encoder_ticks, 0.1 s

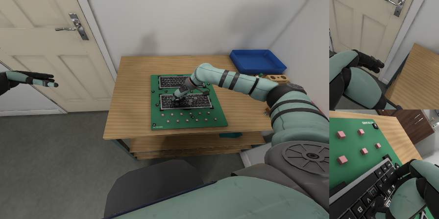R joints 52 63 -56 95 123 -67 -45, 471 -205 847, 5 0 -100, -2 100 0, 5, tips 15 26 91, 16 49 92, 5 38 54. L joints 34 94 -15 131 91 -60 134, 466 240 1102, 27 -78 -57, -79 -52 33, 81, tips 13 10 103, 18 -89 104, 3 -89 105. Torso joints 247. Camera 128 -19 1359, 51 -16 -84, -26 -97 3
2638,2760,1416,3129,3442,1291,1538,5,15,26,91,16,49,92,5,38,54,2435,3120,1880,3543,3089,1370,3578,81,13,10,103,18,-89,104,3,-89,105,247

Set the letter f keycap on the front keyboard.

2639,2766,1406,3125,3404,1342,1636,0,15,29,89,16,46,90,5,38,54,2434,3120,1880,3543,3089,1370,3578,81,13,10,103,18,-89,104,3,-89,105,247
